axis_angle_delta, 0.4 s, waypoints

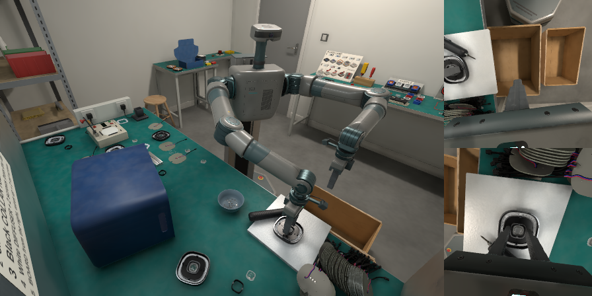R 752 -76 42, 0 1 -100, 56 -83 -1, 44. L 650 165 133, 0 0 -100, -58 82 -1, 0. Base. Camera 1222 -497 825, -80 20 -57, 23 97 2

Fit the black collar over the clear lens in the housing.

right position: 0.0 -0.1 1.7; rotation: 0.97 -0.21 0.11 0.1; gripper: 4.4
left position: 0.0 0.0 0.0
base: 0.0 0.0 0.0
